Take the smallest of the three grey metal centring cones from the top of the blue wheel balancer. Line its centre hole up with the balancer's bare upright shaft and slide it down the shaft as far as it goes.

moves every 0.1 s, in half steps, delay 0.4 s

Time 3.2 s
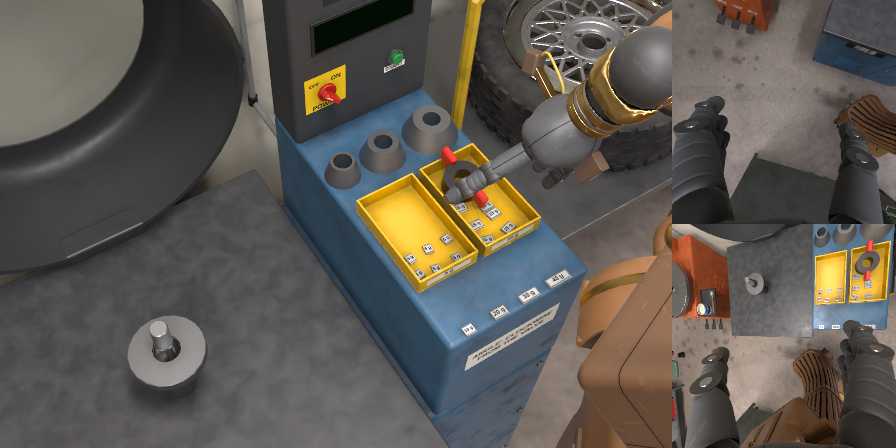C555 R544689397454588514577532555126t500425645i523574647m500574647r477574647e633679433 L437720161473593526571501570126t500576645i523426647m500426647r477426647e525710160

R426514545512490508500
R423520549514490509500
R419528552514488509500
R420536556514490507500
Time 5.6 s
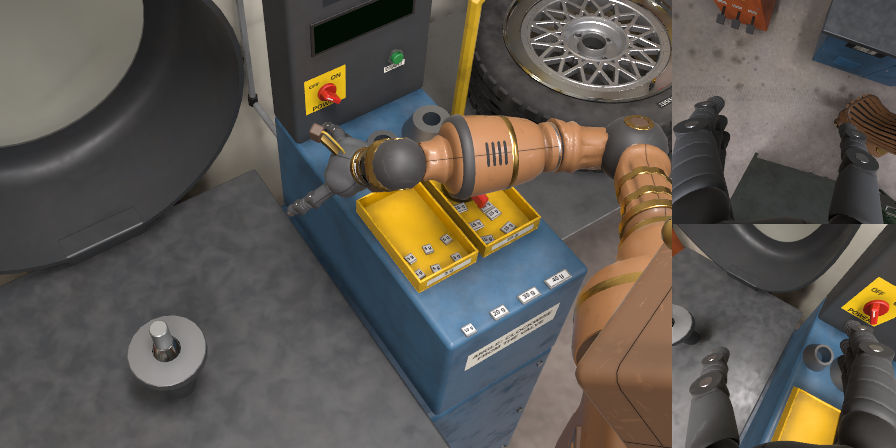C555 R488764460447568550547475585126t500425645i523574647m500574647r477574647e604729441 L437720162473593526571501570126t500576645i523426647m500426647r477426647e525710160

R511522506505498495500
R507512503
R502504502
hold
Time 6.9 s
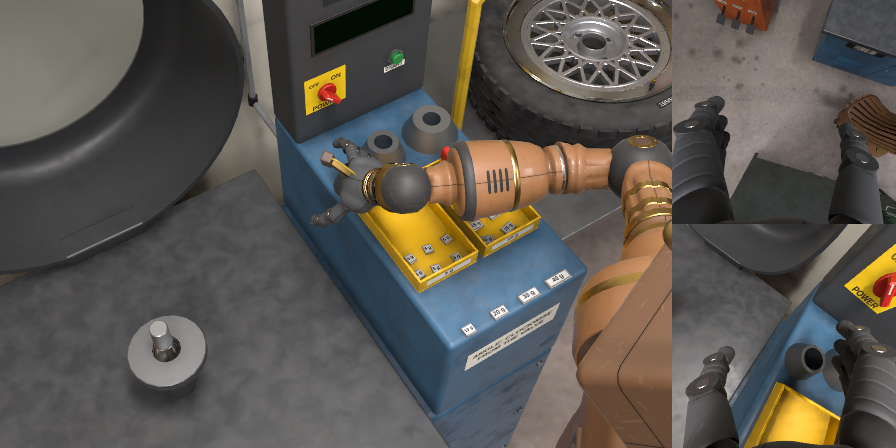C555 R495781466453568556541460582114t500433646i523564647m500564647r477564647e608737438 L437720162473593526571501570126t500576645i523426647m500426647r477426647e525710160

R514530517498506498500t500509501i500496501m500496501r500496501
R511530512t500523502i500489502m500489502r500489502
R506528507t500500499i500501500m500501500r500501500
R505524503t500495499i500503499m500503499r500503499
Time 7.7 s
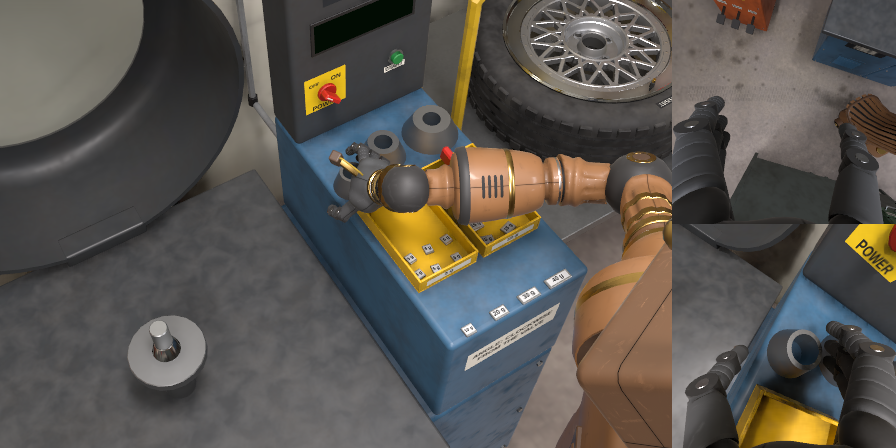C555 R500792474461571559547460579094t500446646i523557648m500557648r477557648e608742435 L437720162473593526571501570126t500576645i523426647m500426647r477426647e525710160

hold
Rr500501500
Rt500509499i500491500m500491500r500491500
Rt500512500i500487500m500487500r500488500
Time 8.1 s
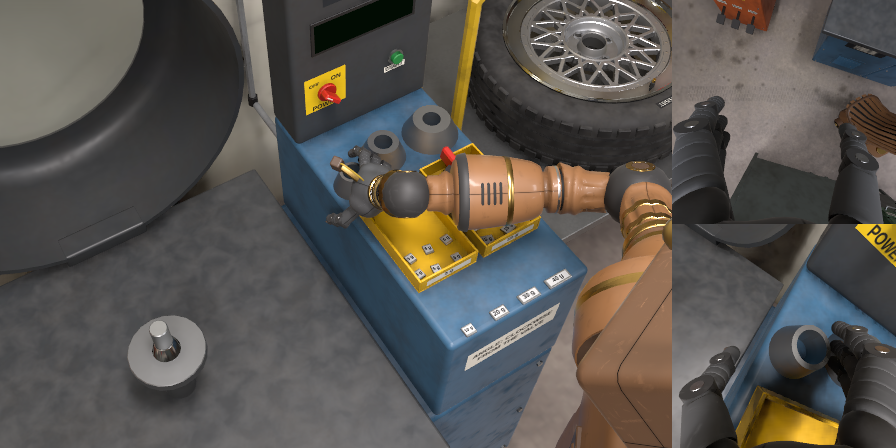C555 R501796474461571559546460579106t500438645i523561646m500561646r477561646e609746433 L437720162473593526571501570126t500576645i523426647m500426647r477426647e525710160

Ri500487500m500487500r500488500
R500500500t500507500i500488500m500500501r500488500
Rt500505500i500489500m500502500r500489500
Rt500505500i500499500r500499500
Rt500507500i500502500m500501500r500501500
Rt500508500i500503500
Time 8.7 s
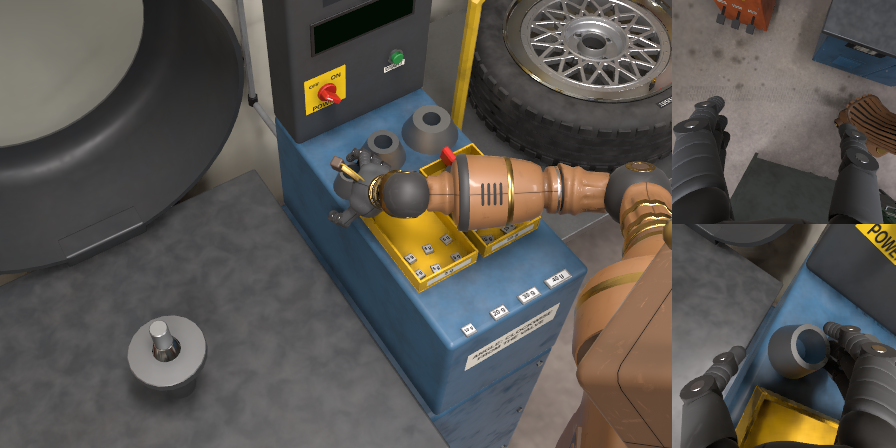C555 R501796474461571559547460579090t500447645i523550646m500554646r477551646e609746433 L437720162473593526571501570126t500576645i523426647m500426647r477426647e525710160

Rt500499500i500496500m500497500r500496500
Rt500509500i500489500m500491501r500490500
Rt500521497i500483499m500484501r500483499
Rt500531494i500480498m500481500r500480498
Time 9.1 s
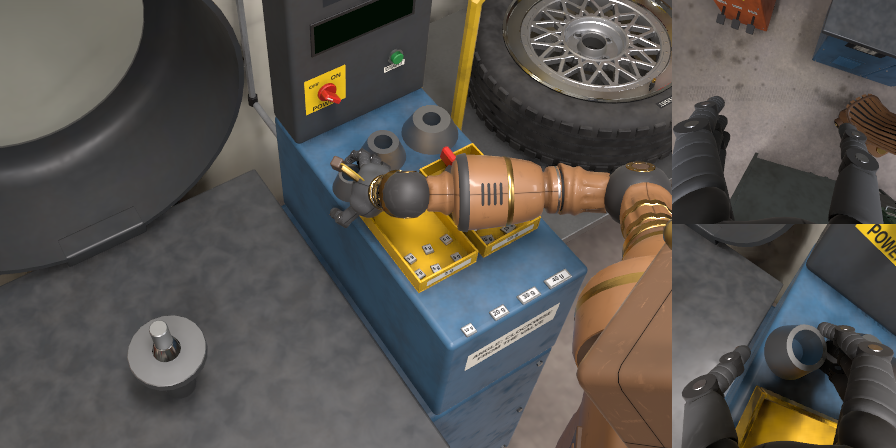C555 R501796474461571559546460579086t500452645i523547646m500555646r477546646e609746433 L437720162473593526571501570126t500576645i523426647m500426647r477426647e525710160

hold
Rt500496500i500504501m500497499r500503501
Rt500494500i500505501m500497499
Rt500494500i500506501m500496499r500503501
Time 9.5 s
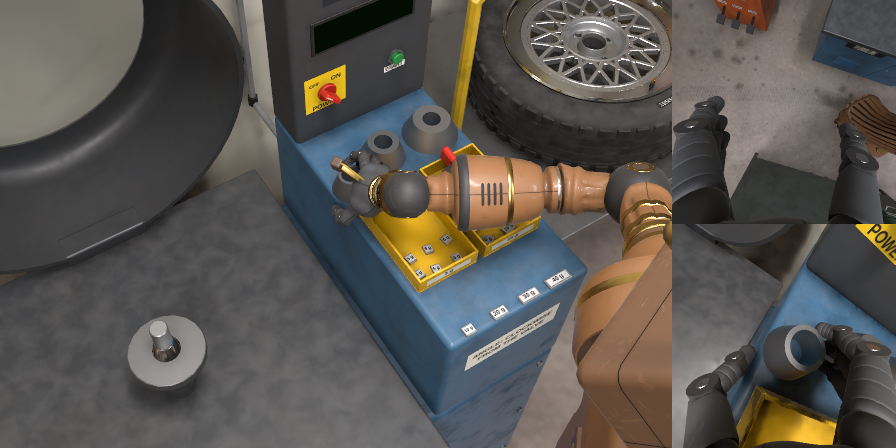C555 R501796474461571559546460579071t500459645i523541646m500548647r477542646e609746433 L437720162473593526571501570126t500576645i523426647m500426647r477426647e525710160

Rt500495500i500503500r500502500
Rt500497500i500501500r500501500
Rt500499500i500499500m500496500r500500499
Rt500507500i500495500m500499500r500495500
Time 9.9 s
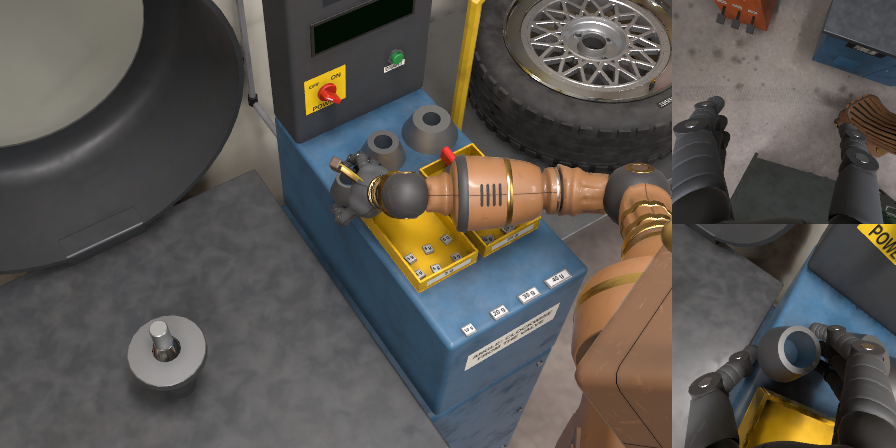C555 R500796474461571559546460579063t500462645i523537647m500542647r477538647e609746433 L437721161473593526571501570126t500576645i523426647m500426647r477426647e525710160

Rt500510500m500499500
Rt500505500i500495500m500499500r500495500
Rt500499500i500495500m500499500r500495500
Rt500506499i500497499m500497500r500497499
Rt500520496i500491498m500490499r500491498
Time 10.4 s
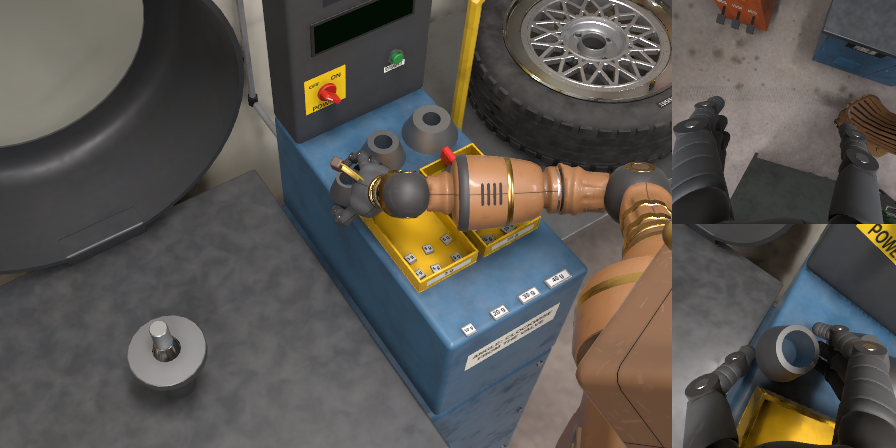C555 R501796474461571559546460579066t500457645i523540647m500541647r477539647e609746433 L437720162473593526571501570126t500576645i523426647m500426647r477426647e525710160

Rt500533491i500486497m500483498r500485497
Rt500536488i500484496m500481497r500482496
Rt500536488i500483496m500480497r500480496
hold
hold
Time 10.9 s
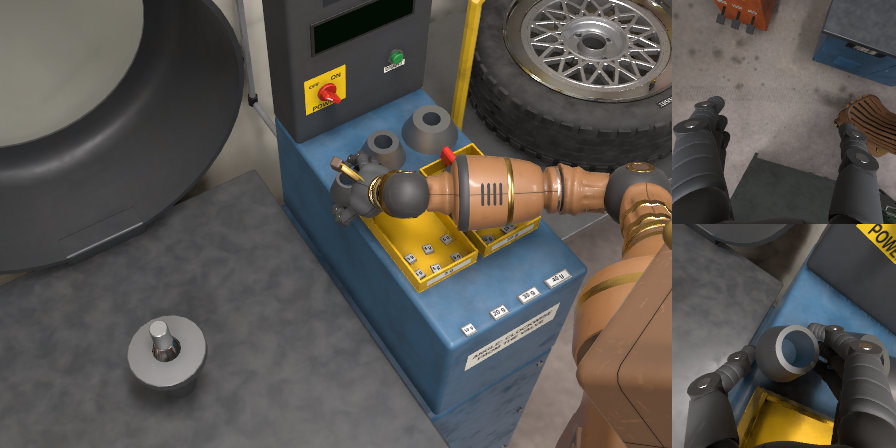C555 R501796474461571559546460579063t500460645i523534647m500541647r477536646e609746433 L437720162473593526571501570126t500576645i523426647m500426647r477426647e525710160

R502494502
R502490502
R502482502
R502474502
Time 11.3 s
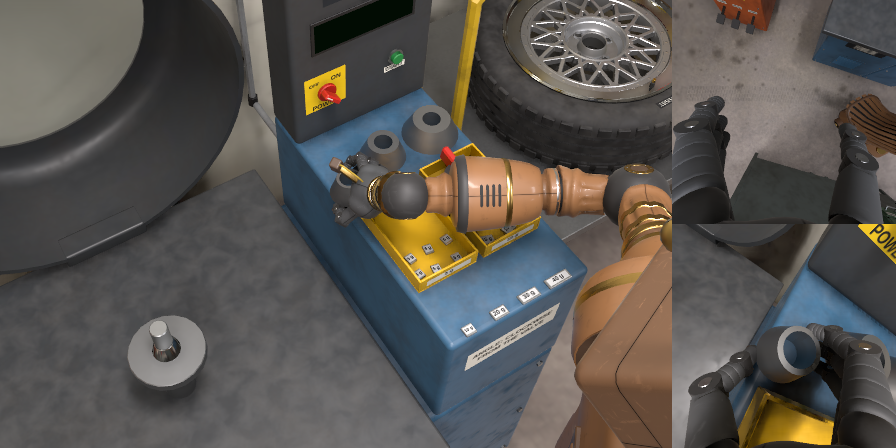C555 R500796474461571559546460579059t500463644i523533646m500540646r477535646e609747432 L437720161473593526571501570126t500576645i523426647m500426647r477426647e525710160

R500470498
R495468497t500535488i500482496m500480496r500483496
R484472491502494500500t500518495i500487498m500486498r500490499
R474478485500492500500t500502502i500494500m500490498r500494500
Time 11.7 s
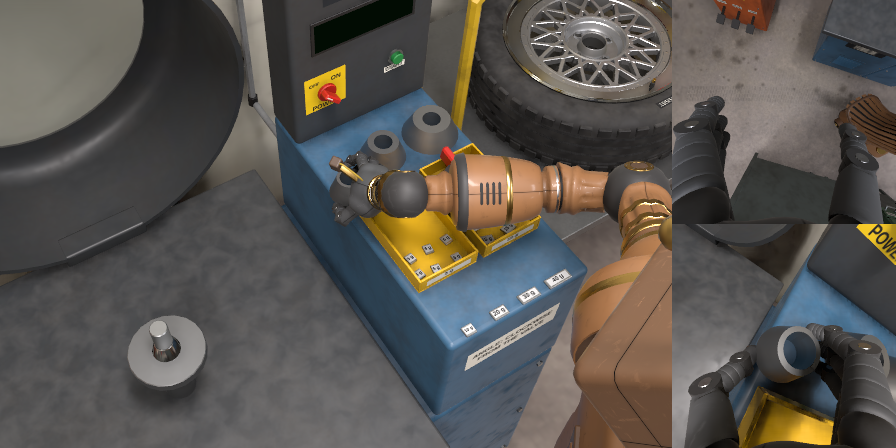C555 R500795474461571559547460579059t500463644i523533646m500540646r477535646e609745433 L437720162473593526571501570126t500576645i523426647m500426647r477426647e525710160

R469482480500492500500t500495506i500498502m500492500r500496501
R471486480500492500500t500491506i500502502m500495500r500499501
R476490483500492500500t500491505i500504501m500496499r500500501
R481492486500494500500t500493503i500504501m500498500r500501500
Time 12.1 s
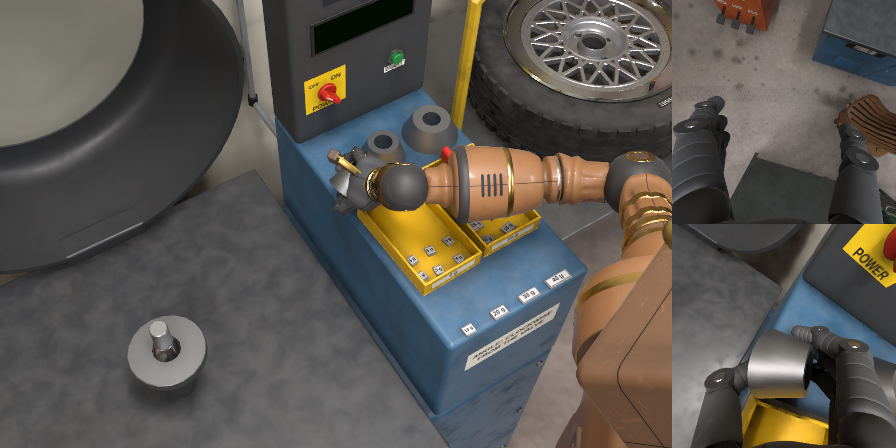C555 R499790473460570559545460579020t500490637i523517643m500527645r477519644e608743435 L437720162473593526571501570126t500576645i523426647m500426647r477426647e525710160

R488494492500496500500m500500499r500502500
Ri500502501m500502501r500502500
Rt500499500i500502501
R502496498
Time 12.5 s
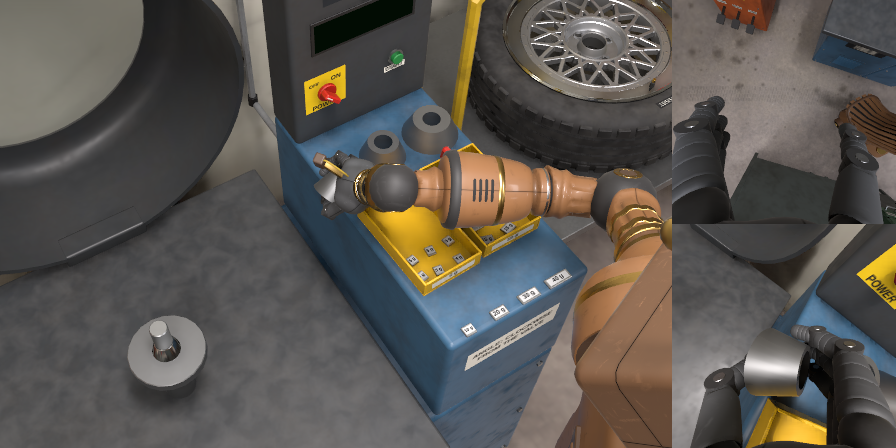C555 R493787469457571556541460582027t500481643i523517645m500525646r477518646e604750432 L437720162473593526571501570126t500576645i523426647m500426647r477426647e525710160

R502502500t500495500i500507500m500501500r500506500
Rt500490500i500511500m500505500r500510500
Rt500489500
Rt500491499
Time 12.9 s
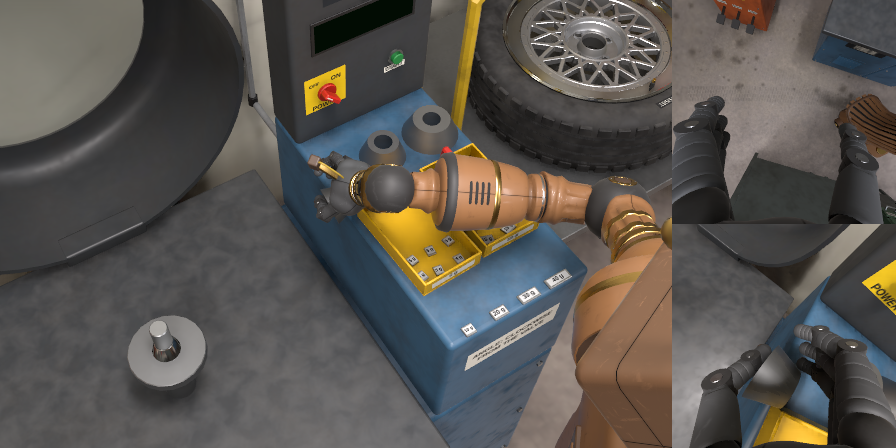C555 R491787469456570555539460583033t500476645i523520646m500526646r477522646e602751431 L437720162473593526571501570126t500576645i523426647m500426647r477426647e525710160

hold
hold
hold
Rt500502500
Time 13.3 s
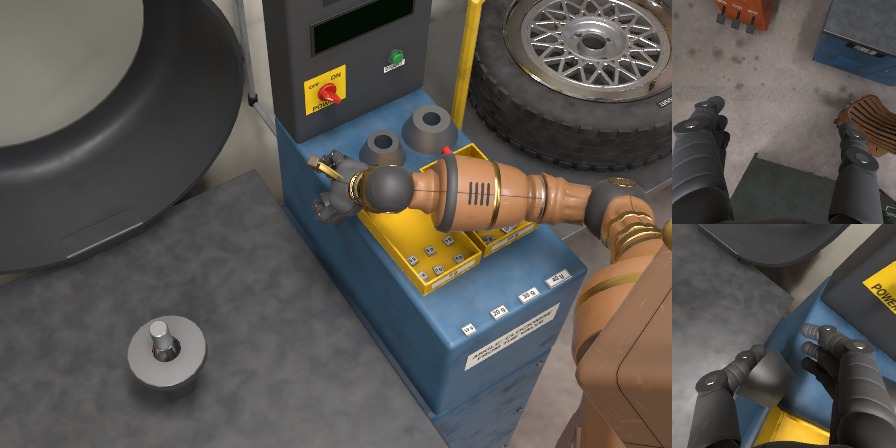C555 R491787468456571555539460583044t500468645i523529646m500530647r477529646e602752430 L437720162473593526571501570126t500576645i523426647m500426647r477426647e525710160

Rt500504500
Rt500505500
Rt500505500
Rt500505500
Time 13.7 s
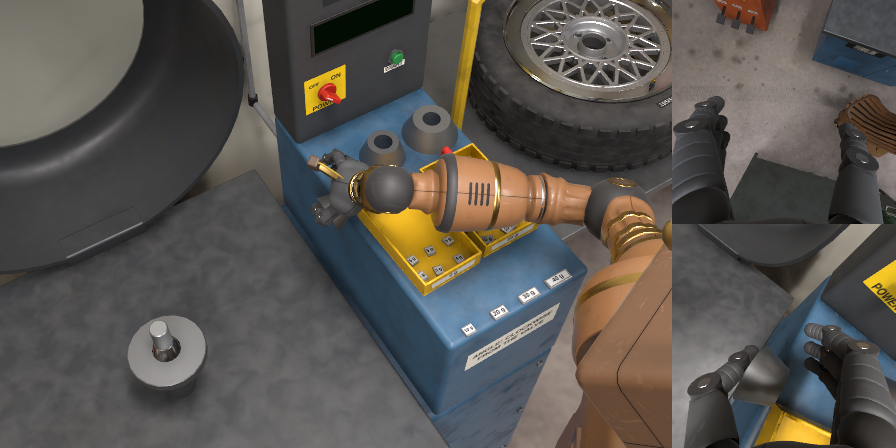C555 R491787468456571555539460583052t500461644i523532646m500531647r477531646e602752430 L437720161473593526571501570126t500576645i523426647m500426647r477426647e525710160

Rt500505500
hold
Rt500504500
hold
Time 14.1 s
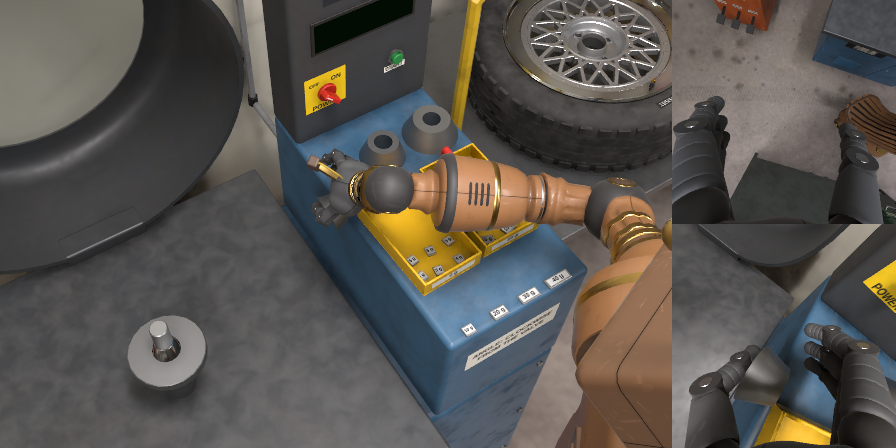C555 R491787468456571555539460583050t500464645i523532646m500531647r477531646e602752430 L437720161473593526571501570126t500576645i523426647m500426647r477426647e525710160

Rt500504500
R504500499498502500500
hold
Rt500502500
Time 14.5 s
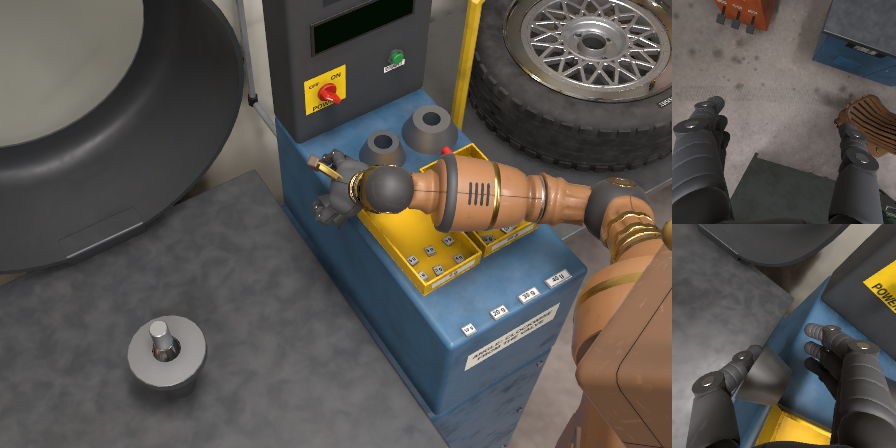C555 R491787468456571555539460583047t500466645i523532646m500531647r477531646e602752430 L437720161473593526571501570126t500576645i523426647m500426647r477426647e525710160

hold
hold
hold
hold
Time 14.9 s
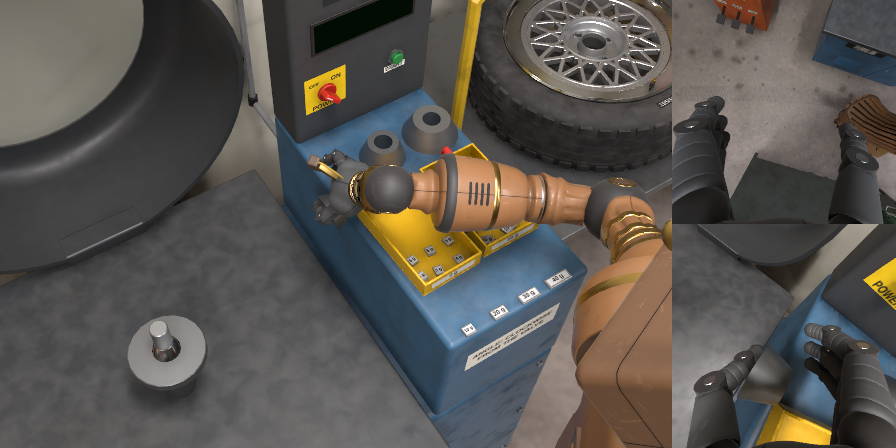C555 R491787468456571555540461583046t500468645i523532646m500531647r477531646e602752430 L437720161473593526571501570126t500576645i523426647m500426647r477426647e525710160

Rt500501500
hold
R502500500498500500500
R502500500498502500500
R504498499496504501500
R505498497492506502500
R507498494490508500500
R507498492488508501500
R507498492486510501500
